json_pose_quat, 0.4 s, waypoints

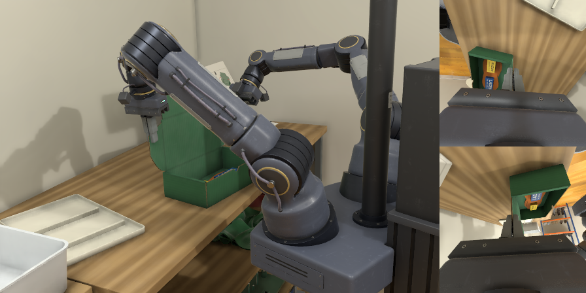R 596 -155 159, -4 71 -71, -100 -4 2, 2. L 535 190 188, 3 -13 -99, 95 32 -1, 2. Base. Camera -586 941 578, 71 -63 -30, -67 -74 -4
{"right": {"position": [0.596, -0.155, 0.159], "rotation": [0.260, -0.663, 0.643, 0.281], "gripper": 0.002}, "left": {"position": [0.535, 0.190, 0.188], "rotation": [0.052, 0.581, 0.811, -0.045], "gripper": 0.002}, "base": [0.000, 0.000, 0.000]}

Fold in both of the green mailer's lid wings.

{"right": {"position": [0.569, -0.152, 0.158], "rotation": [0.333, -0.508, 0.767, 0.206], "gripper": 0.000}, "left": {"position": [0.511, 0.177, 0.187], "rotation": [0.077, 0.389, 0.918, -0.018], "gripper": 0.000}}
